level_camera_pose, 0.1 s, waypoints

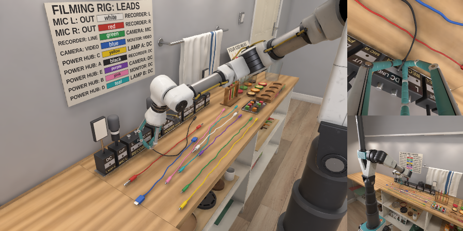R -110 562 810, -26 95 19, -59 0 -81, 3, tips 0 -16 198, 4 2 199, -3 2 199. Base. Camera 600, 0 46 89, 100 0 0
R472641453474595519441500419003t500500500i500500500m500500500 B500500500

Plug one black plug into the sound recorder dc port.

R472639453473594520441500419014t500515495i479488490m521488490 B499500500
